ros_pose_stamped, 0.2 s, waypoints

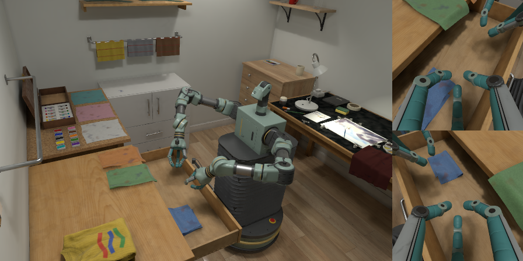R 595 18 838, 35 58 -73, 55 -76 -34, 27, tips 0 -22 147, 19 10 147, -18 11 147. L 593 186 839, 37 -57 -73, -53 -78 34, 27, tips 0 21 146, 19 -11 147, -18 -11 147. Base. Camera 1134 1198 1822, -42 -76 -50, -89 46 4
right_pose: {position: {x: 0.5953, y: 0.0179, z: 0.8377}, orientation: {x: -0.901, y: -0.232, z: -0.260, w: 0.257}}
right_gripper: {position: 0.0271}
right_thumb: {thumb_x: 0.0000, thumb_y: -0.0216, thumb_z: 0.1467}
right_index: {index_x: 0.0189, index_y: 0.0105, index_z: 0.1467}
right_middle: {middle_x: -0.0184, middle_y: 0.0111, middle_z: 0.1467}
left_pose: {position: {x: 0.5930, y: 0.1858, z: 0.8391}, orientation: {x: 0.904, y: -0.217, z: 0.266, w: 0.253}}
left_gripper: {position: 0.0270}
left_thumb: {thumb_x: 0.0000, thumb_y: 0.0215, thumb_z: 0.1465}
left_index: {index_x: 0.0187, index_y: -0.0111, index_z: 0.1467}
left_middle: {middle_x: -0.0183, middle_y: -0.0111, middle_z: 0.1469}
base: {forward: 0.0000, left: 0.0000, turn_left: 0.000}

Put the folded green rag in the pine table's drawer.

right_pose: {position: {x: 0.6087, y: -0.0034, z: 0.8358}, orientation: {x: -0.900, y: -0.207, z: -0.280, w: 0.262}}
right_gripper: {position: 0.0596}
right_thumb: {thumb_x: 0.0000, thumb_y: -0.0406, thumb_z: 0.1467}
right_index: {index_x: 0.0349, index_y: 0.0205, index_z: 0.1468}
right_middle: {middle_x: -0.0354, middle_y: 0.0201, middle_z: 0.1467}
left_pose: {position: {x: 0.6067, y: 0.1675, z: 0.8379}, orientation: {x: 0.901, y: -0.196, z: 0.288, w: 0.259}}
left_gripper: {position: 0.0591}
left_thumb: {thumb_x: 0.0000, thumb_y: 0.0404, thumb_z: 0.1465}
left_index: {index_x: 0.0347, index_y: -0.0201, index_z: 0.1467}
left_middle: {middle_x: -0.0353, middle_y: -0.0201, middle_z: 0.1469}
base: {forward: 0.0000, left: 0.0003, turn_left: 0.000}
